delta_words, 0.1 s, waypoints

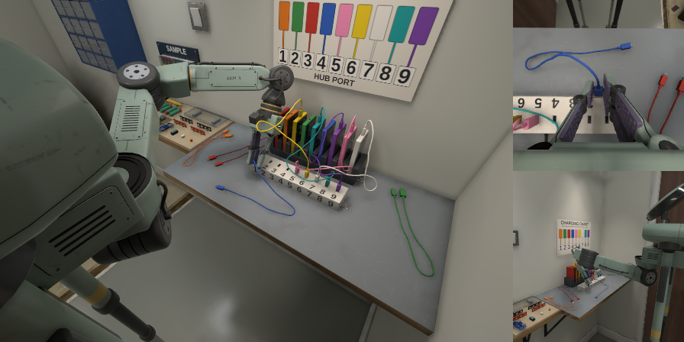R -19 462 572, -30 86 -40, -80 0 59, 16. Base. Camera 534, -3 66 75, 100 4 0

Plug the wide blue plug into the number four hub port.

R right 6 up 4 away 6 tipaway 0 close 2 B500500500
